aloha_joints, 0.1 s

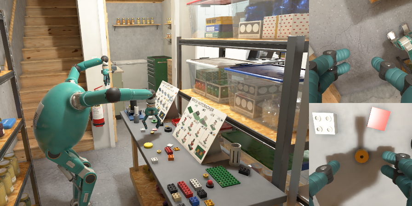R joints 114 100 -95 96 105 -78 35, 485 -461 56, 0 1 -100, 96 -29 0, 61, tips 0 -40 146, 12 39 147, -12 39 147. L joints 140 96 -88 105 -65 105 -86, 441 347 242, -1 0 -100, -58 -81 0, 31, tips 0 25 145, 12 -23 147, -12 -23 147. Torso joints 384. Base. Camera -259 -1866 683, 46 84 -27, 87 -49 -3
[2.446, 1.682, -1.544, 1.829, -1.137, 1.825, -1.498, 0.25, 0.000, 0.025, 0.145, 0.012, -0.023, 0.147, -0.012, -0.023, 0.147, 1.988, 1.741, -1.659, 1.671, 1.824, -1.367, 0.612, 0.49, 0.000, -0.040, 0.146, 0.012, 0.039, 0.147, -0.012, 0.039, 0.147, 0.384, 0.000, 0.000, 0.000]

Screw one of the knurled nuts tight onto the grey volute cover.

[2.446, 1.682, -1.544, 1.829, -1.138, 1.825, -1.498, 0.25, 0.000, 0.024, 0.145, 0.012, -0.024, 0.147, -0.012, -0.024, 0.147, 1.958, 1.737, -1.667, 1.670, 1.818, -1.331, 0.606, 0.30, 0.000, -0.028, 0.146, 0.012, 0.027, 0.147, -0.012, 0.027, 0.147, 0.384, 0.000, 0.000, 0.000]
